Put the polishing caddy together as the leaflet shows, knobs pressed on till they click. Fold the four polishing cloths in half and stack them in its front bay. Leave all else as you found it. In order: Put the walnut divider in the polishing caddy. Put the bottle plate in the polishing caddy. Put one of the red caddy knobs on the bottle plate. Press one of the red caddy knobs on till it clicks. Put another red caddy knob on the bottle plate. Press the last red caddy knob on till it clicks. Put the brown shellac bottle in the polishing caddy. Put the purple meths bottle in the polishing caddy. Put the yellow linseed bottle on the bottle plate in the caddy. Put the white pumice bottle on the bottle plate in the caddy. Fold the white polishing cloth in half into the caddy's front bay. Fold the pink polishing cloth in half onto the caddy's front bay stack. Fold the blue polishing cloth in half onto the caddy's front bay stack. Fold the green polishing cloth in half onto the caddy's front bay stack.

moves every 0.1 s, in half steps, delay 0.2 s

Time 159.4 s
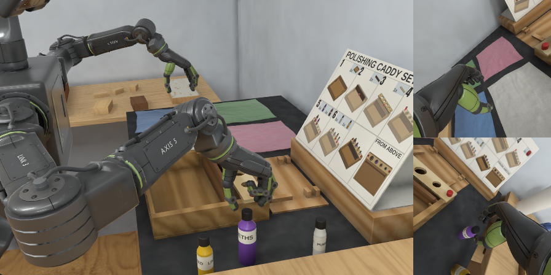C522 R514610437500600500593500537038t515520624i524574625m506573625r490540566l479539560e450568363 L474598604500600500402500480065t515493624i521413625m504413625r487413622l472410609e377567617

R497510499
R497514499
R497514499
R498514496
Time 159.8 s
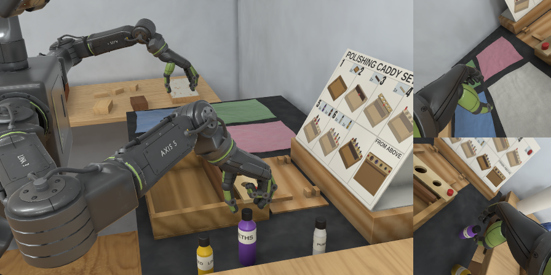C522 R514612437500600500593500537038t515520624i524574625m506573625r490540566l479539560e450569363 L474598604500600500402500480065t515493624i521413625m504413625r487413622l472410609e377567617

R499514498
R499510498
R497508499
R499506498
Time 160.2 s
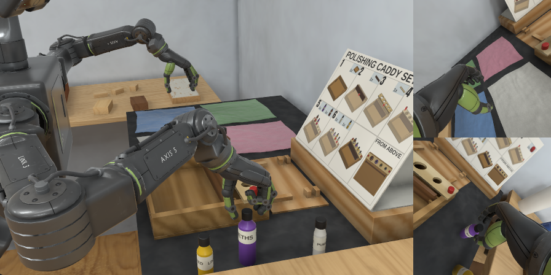C522 R514615437500600500593500537038t515520624i524574625m506573625r490540566l479539560e450569362 L474598604500600500402500480065t515493624i521413625m504413625r487413622l472410609e377567617

hold
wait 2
Rt500505500i500495500m501496500
hold
Rt500505500i500495500m500496500
